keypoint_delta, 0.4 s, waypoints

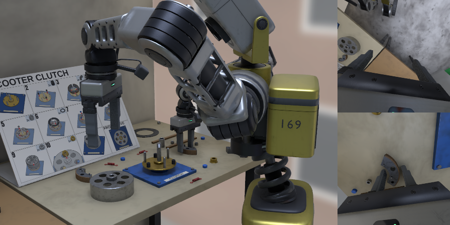R 54 598 1609, -1 100 0, -72 0 -70, 42. L -142 322 964, 0 100 0, -27 0 -96, 110. Base. Camera 618, 0 28 96, 100 1 0

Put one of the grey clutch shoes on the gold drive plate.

R499503500500499500500499500 L500500500 B500500500
